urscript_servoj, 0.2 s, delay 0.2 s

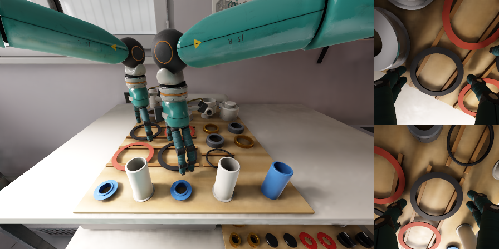R joints 88 22 -81 77 -99 79 49, 464 28 35, -1 -1 -100, -92 -40 1, 119, tips 0 -68 145, 12 68 147, -12 68 147. L joints 84 35 -77 58 -95 77 -112, 589 153 33, 1 1 -100, -88 -47 -1, 119, tips 0 69 145, 12 -67 147, -12 -67 147. Torso joints 472. Base. Head 0 30. Camera 198 0 269, 87 0 -50, 0 -100 0
servoj([1.5306, 0.3923, -1.4138, 1.3440, -1.7231, 1.3779, 0.8583]) # right
rq_move(14) # right
set_thumb([0.000, -0.068, 0.145]) # right
set_index([0.012, 0.068, 0.147]) # right
set_middle([-0.012, 0.068, 0.147]) # right
servoj([1.4615, 0.6131, -1.3394, 1.0087, -1.6642, 1.3420, -1.9499]) # left
rq_move(15) # left
set_thumb([0.000, 0.069, 0.145]) # left
set_index([0.012, -0.067, 0.147]) # left
set_middle([-0.012, -0.067, 0.147]) # left
set_torso([0.472])
set_base([0.000, 0.000, 0.0000])
set_head([0.0002, 0.5219])

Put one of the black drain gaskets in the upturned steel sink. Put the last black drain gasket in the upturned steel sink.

servoj([1.5186, 0.3845, -1.4222, 1.3319, -1.7341, 1.3645, 0.8543]) # right
rq_move(18) # right
set_thumb([0.000, -0.066, 0.145]) # right
set_index([0.012, 0.066, 0.147]) # right
set_middle([-0.012, 0.066, 0.147]) # right
servoj([1.4506, 0.6018, -1.3435, 0.9912, -1.6697, 1.3270, -1.9569]) # left
rq_move(18) # left
set_thumb([0.000, 0.066, 0.145]) # left
set_index([0.012, -0.065, 0.147]) # left
set_middle([-0.012, -0.065, 0.147]) # left
